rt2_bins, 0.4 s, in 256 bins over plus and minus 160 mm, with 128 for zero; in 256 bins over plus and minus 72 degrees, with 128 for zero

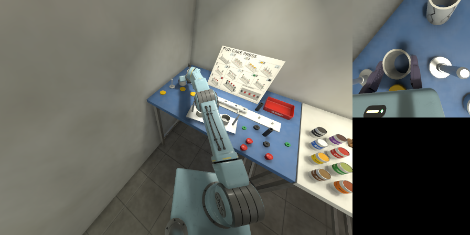R 892 224 41, 66 29 -69, 40 -92 -1, 56. Camera 14 194 637, 61 8 -79, 13 -99 0

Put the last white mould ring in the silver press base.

0 117 123 156 128 128 131 91
